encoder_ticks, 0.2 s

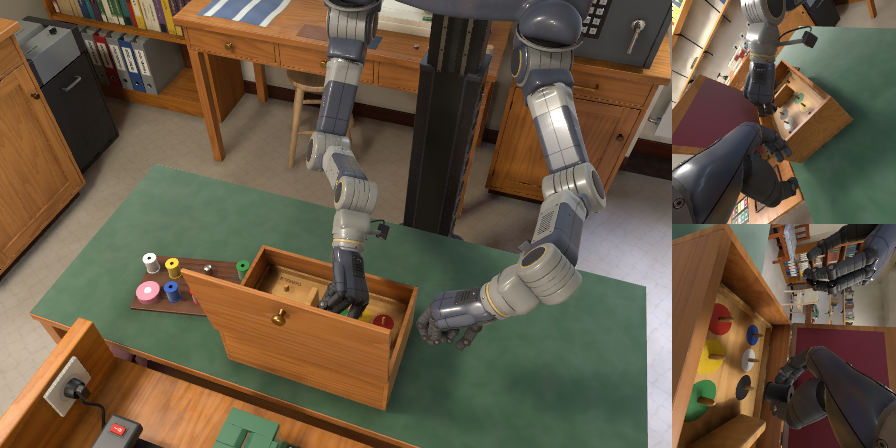R joints -9 45 -25 71 -3 -59 -33, 681 -10 149, 59 -39 -71, 58 81 3, 22, tips 16 27 124, 24 63 126, 7 65 125, -10 43 56, -22 42 51. L joints 24 74 -41 41 76 -90 -85, 656 205 187, 20 1 -98, -5 100 0, 30, tips 15 -24 124, 24 -70 126, 6 -69 125, -10 -40 66, -22 -39 60. Torso joints 582. Base. Camera 1179 239 1040, -61 -28 -75, -40 92 -2
1947,2559,1763,2852,2016,1381,1672,22,16,27,124,24,63,126,7,65,125,-10,43,56,-22,42,51,2322,2886,1585,2509,2913,1026,1085,30,15,-24,124,24,-70,126,6,-69,125,-10,-40,66,-22,-39,60,582,0,0,2048

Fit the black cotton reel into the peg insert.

1947,2541,1761,2830,2005,1422,1683,7,17,41,121,23,55,124,6,58,122,-11,42,56,-21,41,52,2323,2886,1585,2509,2913,1026,1085,30,15,-24,124,24,-70,126,6,-69,125,-10,-40,66,-21,-39,60,582,0,0,2048
